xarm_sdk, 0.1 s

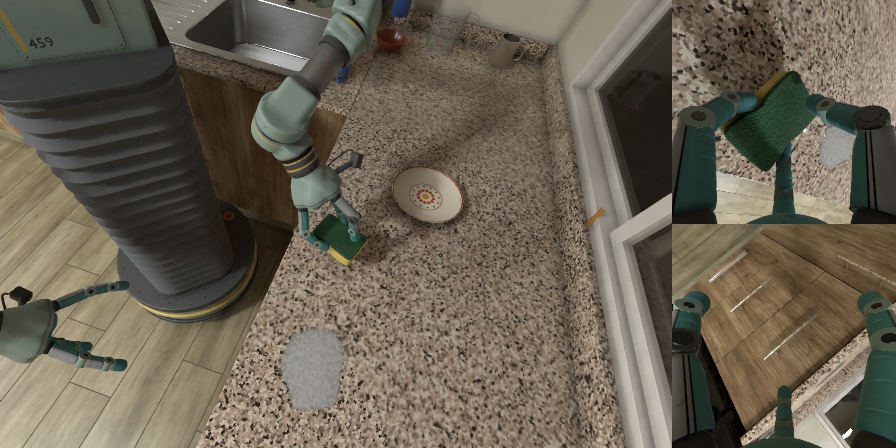R 523 -119 202, 11 66 -75, 16 73 66, 142, tips 0 -82 147, 71 41 147, -71 41 146. L 562 327 307, 55 29 -79, 70 37 62, 56, tips 0 33 147, 32 -19 148, -32 -19 147. Camera 828 106 845, -44 34 -83, 46 88 11
right.set_servo_cartesian([523.2, -119.1, 202.3, 138.4, -1.7, 168.8])
right.set_gripper_position(850)
right.move_thumb(0.0, -81.9, 146.6)
right.move_index(70.7, 40.8, 146.7)
right.move_middle(-71.4, 41.4, 146.4)
left.set_servo_cartesian([562.3, 327.2, 306.8, 141.9, -0.1, 117.7])
left.set_gripper_position(334)
left.move_thumb(0.0, 32.8, 146.7)
left.move_index(32.1, -19.4, 147.7)
left.move_middle(-32.2, -19.0, 147.4)

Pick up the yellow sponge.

right.set_servo_cartesian([523.5, -119.1, 201.9, 138.5, -1.8, 168.8])
right.move_thumb(0.0, -81.8, 146.7)
right.move_middle(-71.3, 41.4, 146.4)
left.set_servo_cartesian([624.0, 310.3, 314.6, 142.0, -0.1, 108.7])
left.set_gripper_position(236)
left.move_thumb(0.0, 32.8, 146.9)
left.move_index(24.6, -16.9, 146.2)
left.move_middle(-24.7, -17.0, 145.9)
